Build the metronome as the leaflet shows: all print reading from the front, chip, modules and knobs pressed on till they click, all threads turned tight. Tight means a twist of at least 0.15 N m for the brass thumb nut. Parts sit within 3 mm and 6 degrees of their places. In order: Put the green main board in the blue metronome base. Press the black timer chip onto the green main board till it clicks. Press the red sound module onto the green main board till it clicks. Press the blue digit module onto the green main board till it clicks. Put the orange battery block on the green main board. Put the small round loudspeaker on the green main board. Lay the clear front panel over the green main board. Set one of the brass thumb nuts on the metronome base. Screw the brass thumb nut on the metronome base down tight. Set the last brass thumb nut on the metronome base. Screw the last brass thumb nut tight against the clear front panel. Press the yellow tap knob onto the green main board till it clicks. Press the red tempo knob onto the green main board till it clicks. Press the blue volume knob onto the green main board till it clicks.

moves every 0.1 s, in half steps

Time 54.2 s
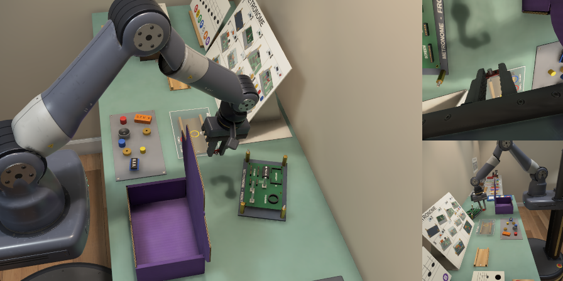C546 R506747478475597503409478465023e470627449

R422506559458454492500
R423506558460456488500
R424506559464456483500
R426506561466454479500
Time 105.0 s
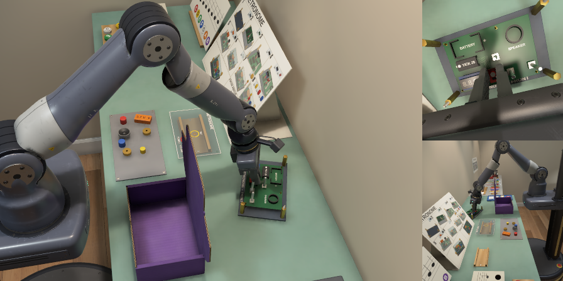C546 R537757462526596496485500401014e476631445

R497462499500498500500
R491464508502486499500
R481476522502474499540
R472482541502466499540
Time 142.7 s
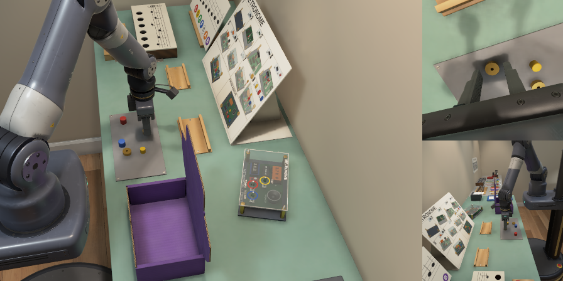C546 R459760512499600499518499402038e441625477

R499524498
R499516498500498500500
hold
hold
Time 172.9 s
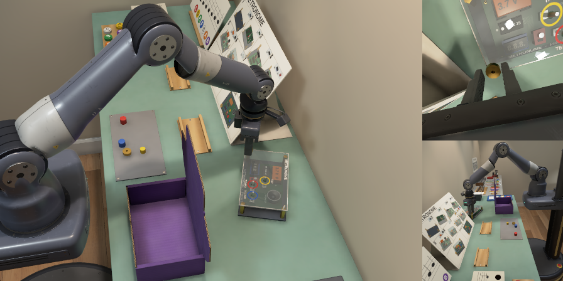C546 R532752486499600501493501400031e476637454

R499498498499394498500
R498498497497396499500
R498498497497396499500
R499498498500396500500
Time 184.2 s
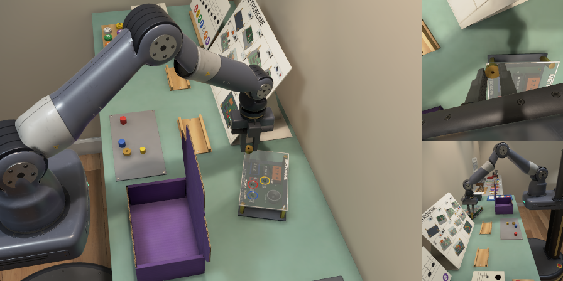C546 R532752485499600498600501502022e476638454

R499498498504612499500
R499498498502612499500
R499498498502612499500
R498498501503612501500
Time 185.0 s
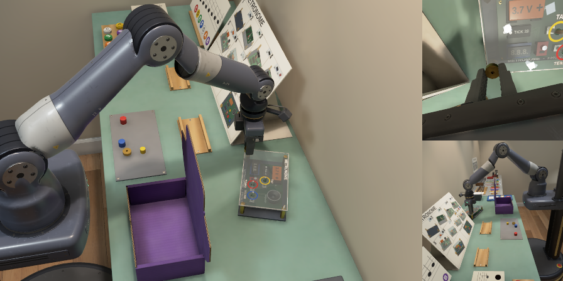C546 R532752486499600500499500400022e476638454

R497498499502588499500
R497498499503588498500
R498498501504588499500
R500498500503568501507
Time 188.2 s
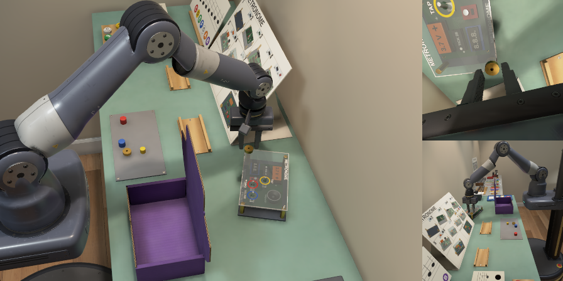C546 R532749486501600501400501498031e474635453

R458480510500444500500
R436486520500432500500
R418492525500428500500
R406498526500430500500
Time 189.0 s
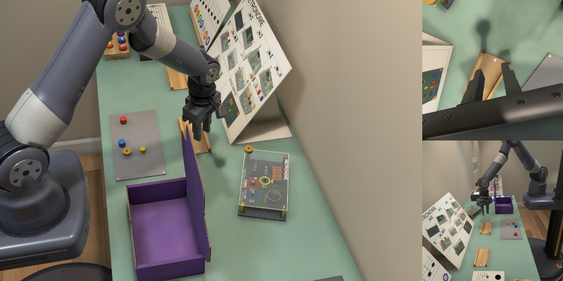C546 R497747494499600500444500417031e457621459

R395514502500444500500
R396514497501446502500
R395516492501444502500
R396518489500444500500
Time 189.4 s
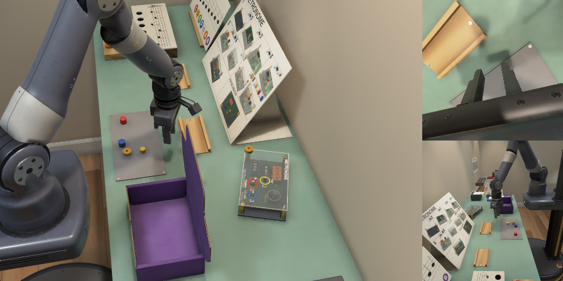C546 R475751494499600501483501401031e448617462

R396522489500442500500
R398524490500438500500
R406524490498440501500
R427520492498450501500
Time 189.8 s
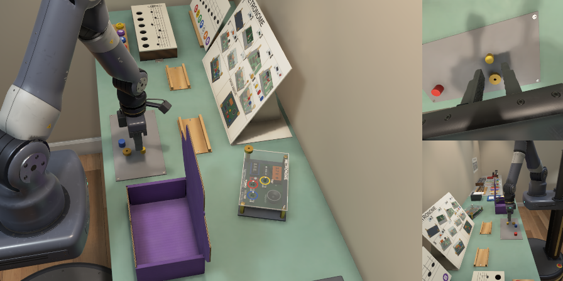C546 R453756491499600500528500404031e439616468

R452514497501464502500
R477506499501480502500
hold
hold
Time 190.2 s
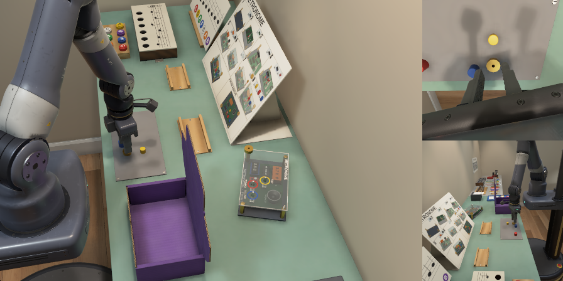C546 R446757491499600500545500410031e437617470

hold
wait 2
R502500499
hold
hold
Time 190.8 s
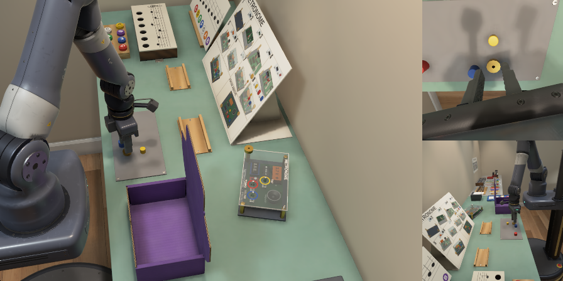C546 R447758491498600500544501410031e437617470

hold
R501512497499502498500
R502524496499504498500
R501526497
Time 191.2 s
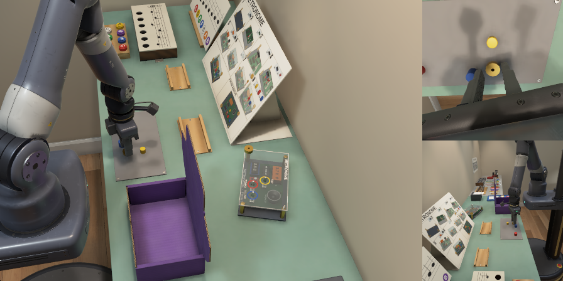C546 R447761491499600499543500410031e438619473

R501520497
R501512497
hold
R499500498
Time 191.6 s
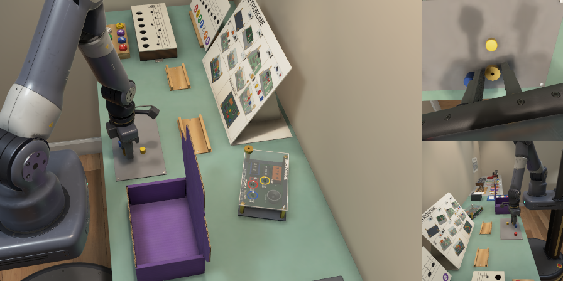C546 R447763491499600499543500410031e439621474

R499500498500502500469
hold
hold
hold
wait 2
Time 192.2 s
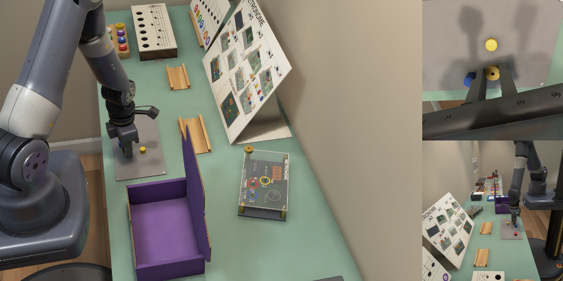C546 R447763491499600499542500409023e439622475

R511478498500496500500
R523460499500492500500
R552450505500490500500
R578448514499488498500
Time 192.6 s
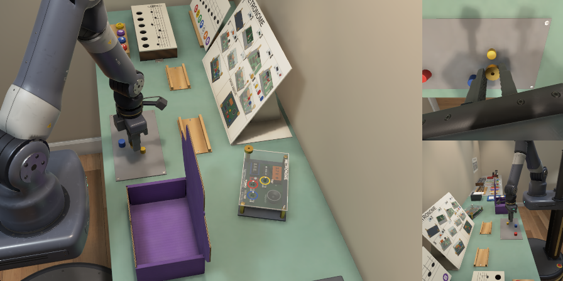C546 R455755492499600499547500412023e440617469

R594454520499488498500
R601464523500490500500
R606472519500490500500
R607474514501490497500
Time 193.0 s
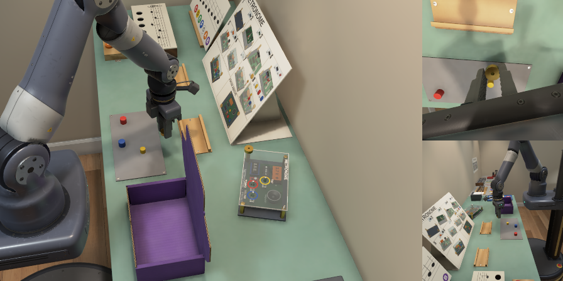C546 R477748497499600499554500416023e447617463

R607476507501490497500
R607480497499490498500
R605482483500490500500
R604484472500490500500
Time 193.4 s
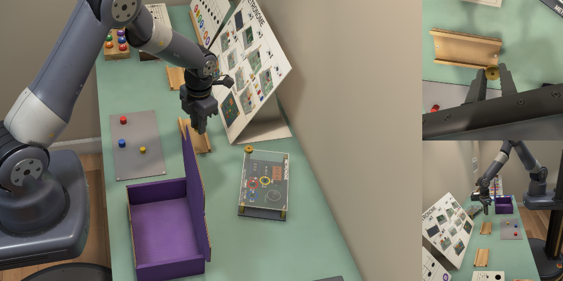C546 R500744496499600499561500420023e457621460

R597488455499490498500
R590490440499490498500
R581492427501492497500
R574494420501492497500
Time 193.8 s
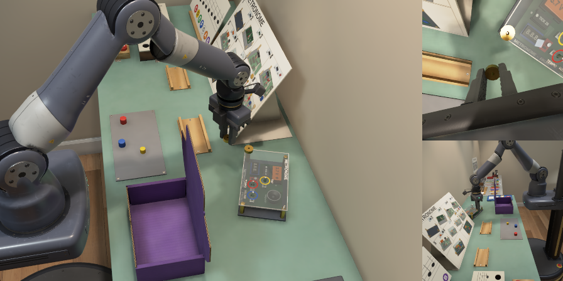C546 R519743483499600499566500425023e466625453

R566496413499490498500
R560498407500490500500
R554500402500492500500
R552500403499492498500
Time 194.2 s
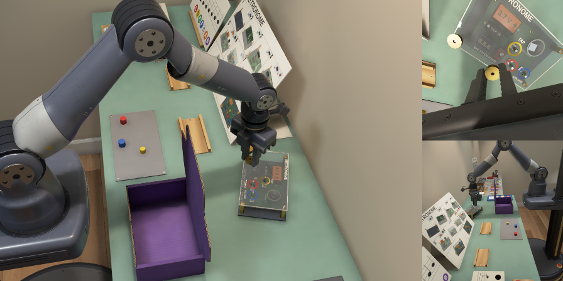C546 R533743464499600500571500430023e473627442

R551502404497490499500
R552504403497490499500
R553506408499490498500
R556506415500490500500
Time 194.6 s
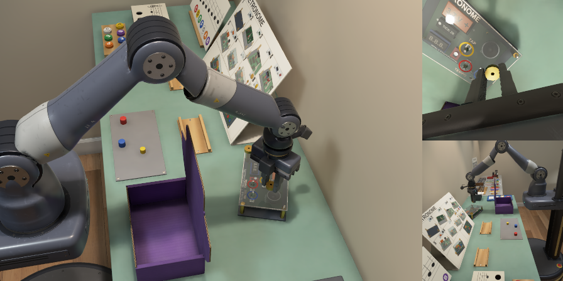C546 R545744444499600499576500435023e479631432

R550508439500492500500
R539508461499494498500
R519502482499496498500
R504498495
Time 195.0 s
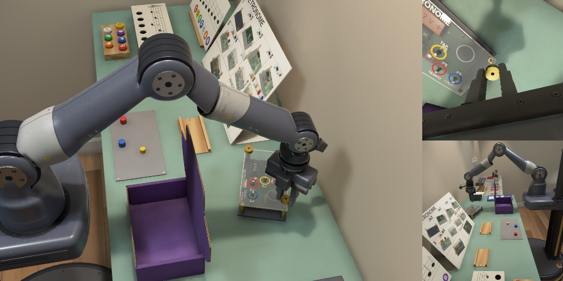C546 R552746437499600499579500439023e484636427

hold
hold
hold
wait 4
R498512504501500502500
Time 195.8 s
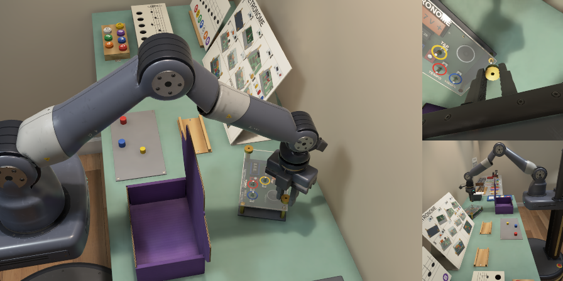C546 R552746437499600499579500438023e484636427

R500524507
R501526504501500502500
R498520501
R497516499
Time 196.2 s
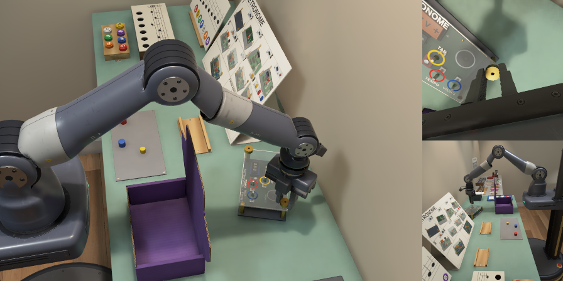C546 R552751438498600500579501438023e486640428

R497514499
R497508499
hold
hold
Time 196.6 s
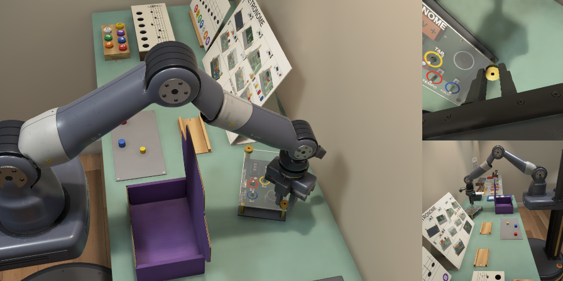C546 R552752438498600499579501438022e487641428

R498500501502546499500
R498502501502590499500
R498502501503610501500
R498502501503610501500
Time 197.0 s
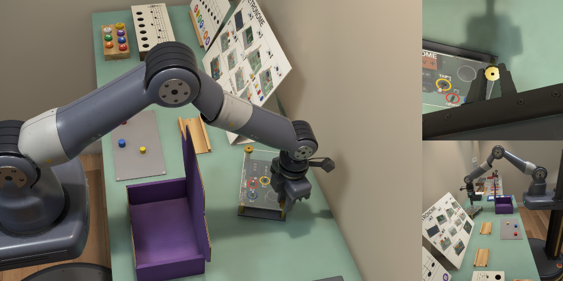C546 R552752438498600500527501404022e487641428

R498502501503610501500
R498502501503610498500
R498502501503612498500
R498502501504610499500
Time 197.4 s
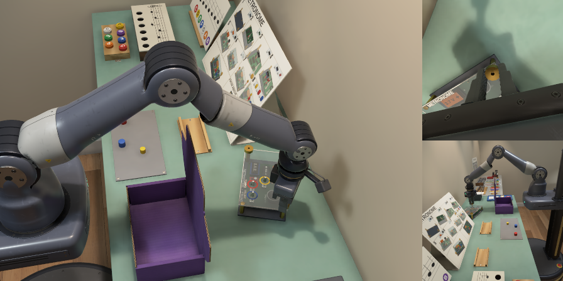C546 R552753438499600501449500414022e486641428

R499502503504610499500
R499502503503612498500
R499502503503612498500
R499502503503612498500
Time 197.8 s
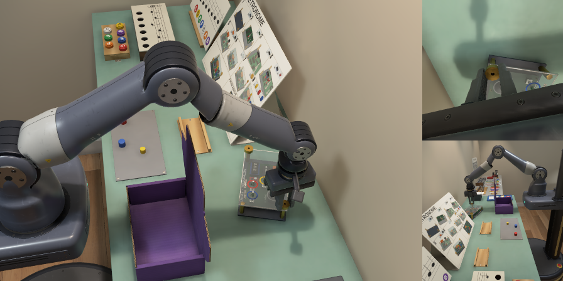C546 R552753438500600501402500480022e486641428

R499502503503610498500
R501502502502610496500
R501502502502612496500
R501502502502612496500
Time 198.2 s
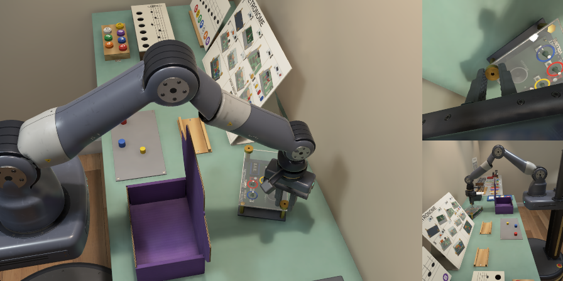C546 R552753438501600500418500558022e486640428

R501502502502610496500
R501502502502602496500
R501502502502566499500
R501502502502526499500
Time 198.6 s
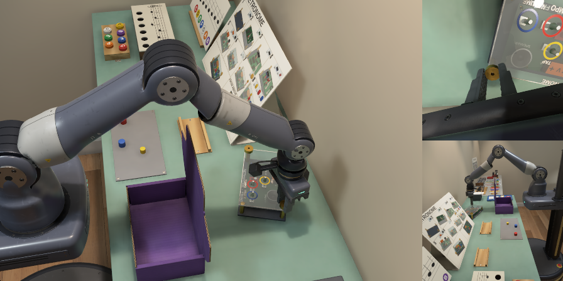C546 R552753438501600499464501593022e486640428

hold
hold
R501502502501500497510
R501502502501500497509
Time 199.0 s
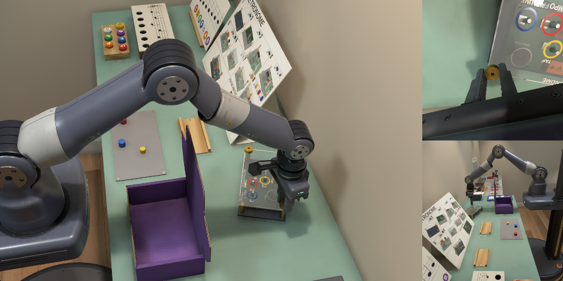C546 R552753438502600499465501594028e486640428

hold
R499498498500500500500
R498498497500492500500
R499498498500454500500
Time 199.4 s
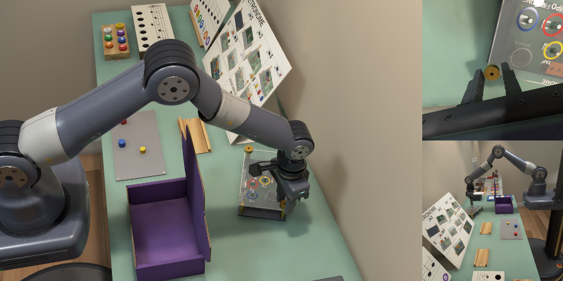C546 R552753438502600499459501591031e486640428

R499498498500412500500
R497498499498392501500
R497498499497388499500
R498498501499386498500
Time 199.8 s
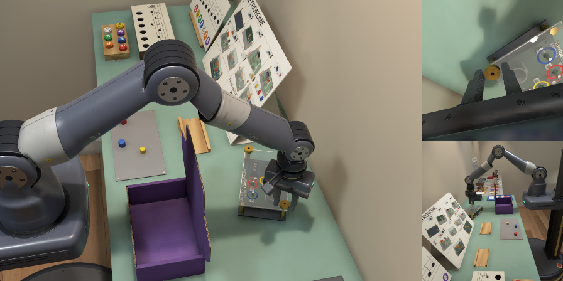C546 R552753438502600501406501535031e486640428

R498498501500388500500
R499498498498388501500
R499498498497388499500
R497498499497388499500
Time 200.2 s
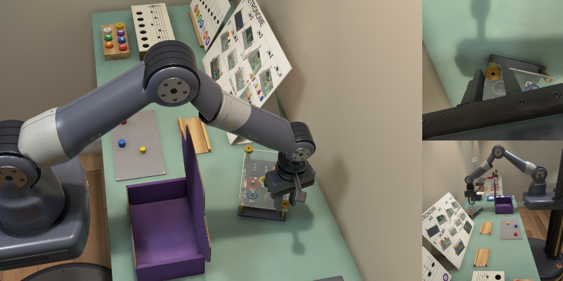C546 R552753438501600502411501454031e486640427

R497498499498388501500
R497498499498388501500
R499498498500388500500
R499498498498388501500
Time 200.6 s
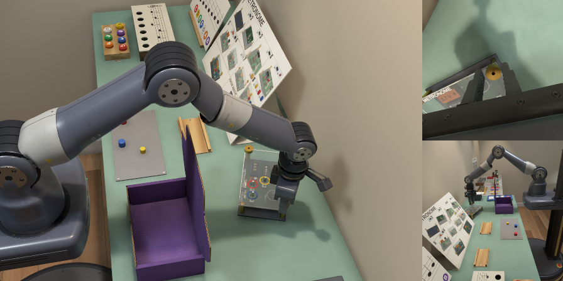C546 R552753438499600502475501403031e486641427

R499500498497388499500
R497500499497388499500
R497498499500390500500
R499496498500388500500
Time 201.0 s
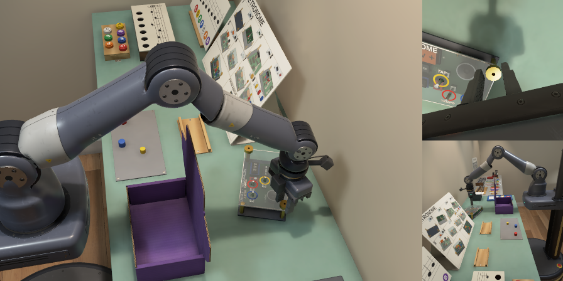C546 R552753438498600501555502417031e487641428

R499498498497388499500
R499498498497388499500
R497498499498388501500
R499498498498388501500
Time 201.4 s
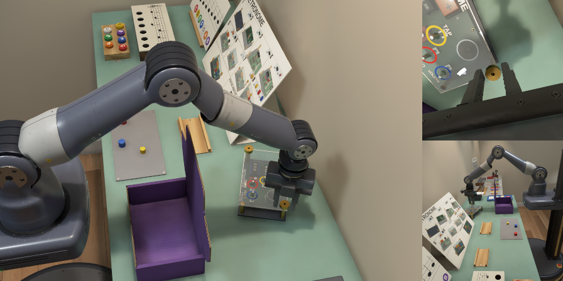C546 R552753438498600499599502486031e487641428

R499498498499386498500
R499498498499388498500
R499498498497390499500
R500498500498388501500
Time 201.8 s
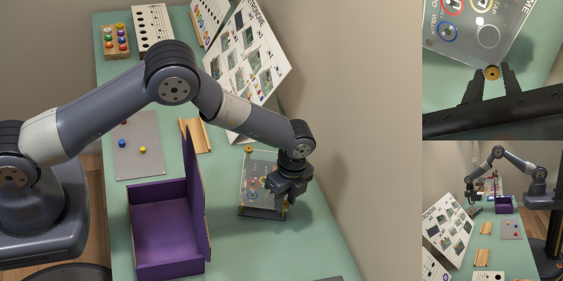C546 R552753438500600498577501564031e486641428

R500498500498386501500
R499498498497388499500
R497498499499396498500
R499498498500434500500
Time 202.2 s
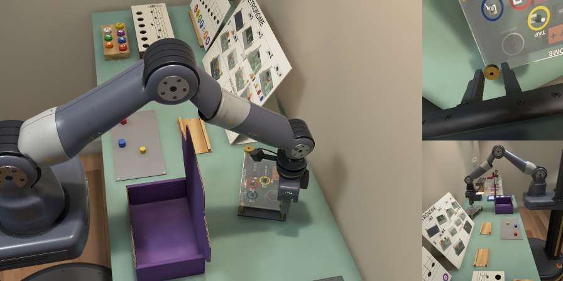C546 R552752438501600499510501599031e486640428

R499500498
hold
R497498499500500500500
hold
R499498498500500500491
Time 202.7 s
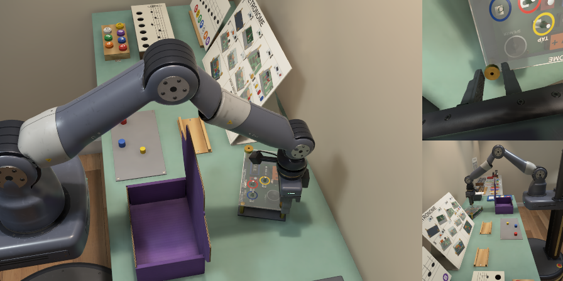C546 R552753438501600499506501600031e486640428

hold
R499500498500500500492
hold
R498500501500508500500
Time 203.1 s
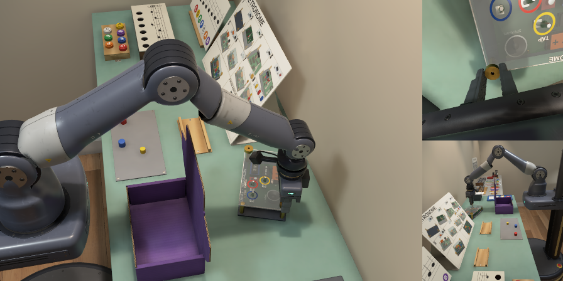C546 R552753438501600498506501600024e486640428

R498500501502548499492
R498500501502588499500
R498500501502608499500
R498500501503612498500
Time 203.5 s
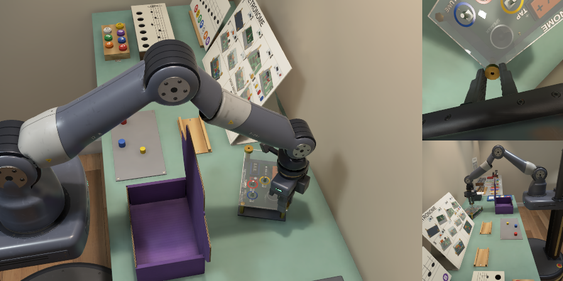C546 R552753438500600497565502576024e486640429

R498500501503612498500
R498500501504612499500
R498500501504614499500
R498500501503612498500
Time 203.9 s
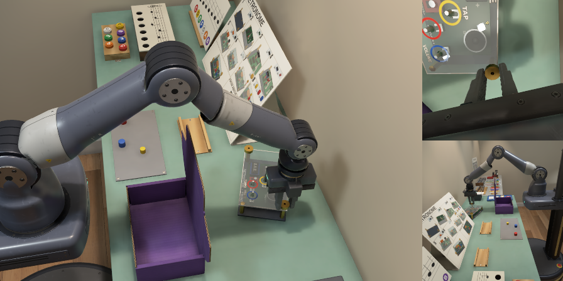C546 R552753438498600498600502503024e487641428

R498500501502612499500
R498500501502614499500
R499500503503614498500
R499500503503612498500
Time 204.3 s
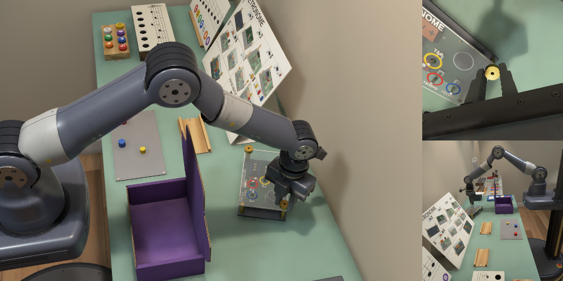C546 R552753438498600499569501428024e487641428

R499500503503612498500
R499500503503612498500
R499500503503614498500
R501500502503612498500
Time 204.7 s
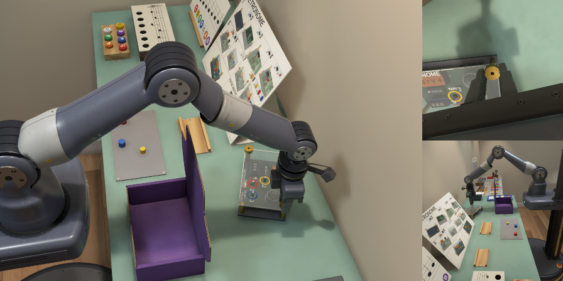C546 R552753438499600500493500400024e487641428

R501500502504612499500
R501500502504612499500
R501500502503612498500
R501500502503612498500
